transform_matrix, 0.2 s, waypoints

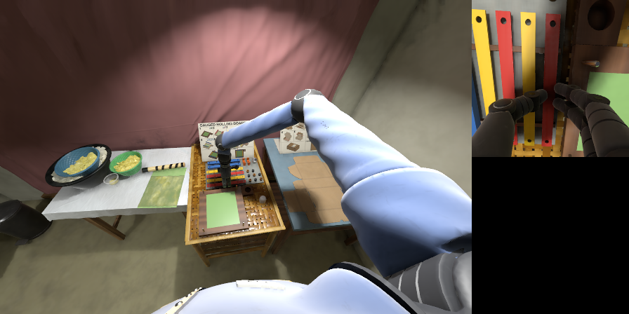R 769 -49 39, 0 0 -100, -100 2 0, 10, tips 0 -17 176, 15 16 178, -15 16 178. Base. Camera 139 -17 935, 69 -11 -72, -16 -99 0
matrix: -0.018 -1.000 0.005 0.769 -1.000 0.018 0.001 -0.049 -0.001 -0.005 -1.000 0.039; gripper: 0.010; thumb: 0.000 -0.017 0.176; index: 0.015 0.016 0.178; middle: -0.015 0.016 0.178
base: 0.000 0.000 0.000

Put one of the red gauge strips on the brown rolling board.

matrix: -0.018 -1.000 0.004 0.769 -1.000 0.018 0.001 -0.049 -0.001 -0.004 -1.000 0.039; gripper: 0.002; thumb: 0.000 -0.013 0.176; index: 0.015 0.012 0.178; middle: -0.015 0.012 0.178
